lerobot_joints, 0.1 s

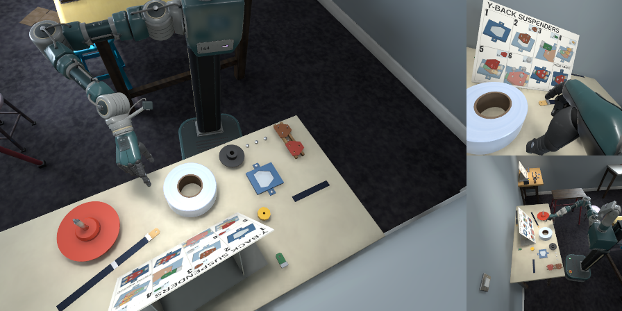R joints 71 87 -79 123 52 -37 66, 520 -272 136, 27 31 -91, 96 -12 24, 57, tips 15 -3 125, 15 96 125, 6 43 74, -10 40 66, -22 39 59. Torso joints 628. Base. Camera 969 -130 954, -48 14 -87, 21 98 4
{"j1.pos": 71.4, "j2.pos": 86.8, "j3.pos": -79.1, "j4.pos": 123.0, "j5.pos": 51.7, "j6.pos": -37.0, "j7.pos": 65.6, "grip.pos": 60, "thumb_x.pos": 14.9, "thumb_y.pos": -2.6, "thumb_z.pos": 124.6, "index_x.pos": 15.1, "index_y.pos": 96.0, "index_z.pos": 125.5, "middle_x.pos": 6.0, "middle_y.pos": 43.2, "middle_z.pos": 74.2, "ring_x.pos": -9.7, "ring_y.pos": 40.3, "ring_z.pos": 66.3, "little_x.pos": -21.6, "little_y.pos": 38.9, "little_z.pos": 59.4, "t1.pos": 627.8, "forward.pos": 0.0, "left.pos": 0.0, "turn_left.pos": 0.0}

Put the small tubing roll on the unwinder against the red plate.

{"j1.pos": 70.6, "j2.pos": 83.5, "j3.pos": -78.5, "j4.pos": 126.9, "j5.pos": 50.8, "j6.pos": -37.3, "j7.pos": 61.1, "grip.pos": 59, "thumb_x.pos": 14.8, "thumb_y.pos": -1.8, "thumb_z.pos": 124.0, "index_x.pos": 14.5, "index_y.pos": 95.8, "index_z.pos": 124.8, "middle_x.pos": 6.0, "middle_y.pos": 43.2, "middle_z.pos": 74.3, "ring_x.pos": -9.6, "ring_y.pos": 40.3, "ring_z.pos": 65.6, "little_x.pos": -21.1, "little_y.pos": 39.0, "little_z.pos": 58.9, "t1.pos": 627.8, "forward.pos": -0.1, "left.pos": 0.0, "turn_left.pos": 0.0}
